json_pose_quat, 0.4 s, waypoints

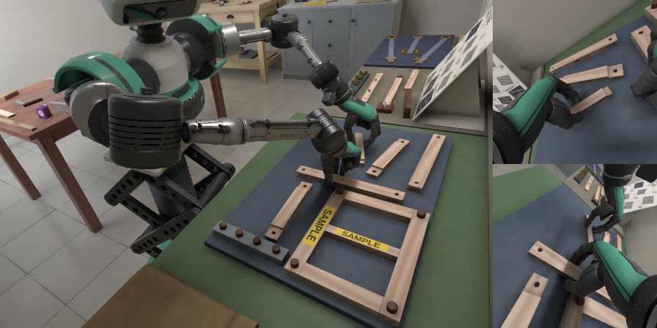R 524 -19 34, 0 0 -100, 22 98 0, 41, tips 15 19 124, 24 75 126, 6 75 125, -10 40 66, -22 39 60. L 570 144 44, 0 1 -100, -99 -12 0, 21, tips 15 -28 124, 23 -64 126, 6 -63 126, -10 -42 56, -22 -42 51. Base. Camera 606 -641 519, -38 73 -56, 92 37 -13
{"right": {"position": [0.524, -0.019, 0.034], "rotation": [0.002, 0.110, 0.994, -0.002], "gripper": 0.041, "thumb": [0.015, 0.019, 0.124], "index": [0.024, 0.075, 0.126], "middle": [0.006, 0.075, 0.125], "ring": [-0.010, 0.040, 0.066], "little": [-0.022, 0.039, 0.060]}, "left": {"position": [0.570, 0.144, 0.044], "rotation": [0.001, -0.747, 0.665, 0.003], "gripper": 0.021, "thumb": [0.015, -0.028, 0.124], "index": [0.023, -0.064, 0.126], "middle": [0.006, -0.063, 0.126], "ring": [-0.010, -0.042, 0.056], "little": [-0.022, -0.042, 0.051]}, "base": [0.000, 0.000, 0.000]}

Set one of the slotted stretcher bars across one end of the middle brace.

{"right": {"rotation": [0.001, 0.109, 0.994, -0.003], "middle": [0.006, 0.074, 0.125], "ring": [-0.010, 0.040, 0.067], "little": [-0.021, 0.039, 0.061]}, "left": {"position": [0.626, 0.143, 0.080], "rotation": [0.001, -0.698, 0.717, 0.003], "gripper": 0.041, "thumb": [0.015, -0.019, 0.124], "index": [0.023, -0.075, 0.126], "middle": [0.006, -0.074, 0.126], "ring": [-0.010, -0.040, 0.065], "little": [-0.022, -0.040, 0.056]}}
